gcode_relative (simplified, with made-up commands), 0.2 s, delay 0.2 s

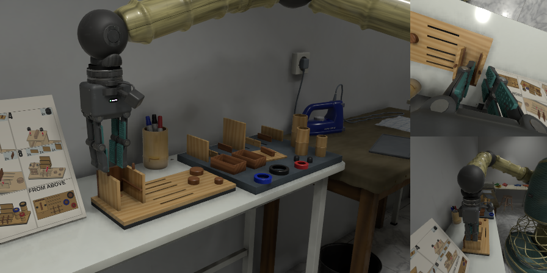R 659 347 115, 0 0 -100, 11 99 0, 26. Camera 20 766 377, 65 -71 -28, -73 -68 2

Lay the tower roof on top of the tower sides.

G91 G1 X-4.3 Y-41.9 Z-1.6 A0.0 B-0.2 C-1.2 S26.0
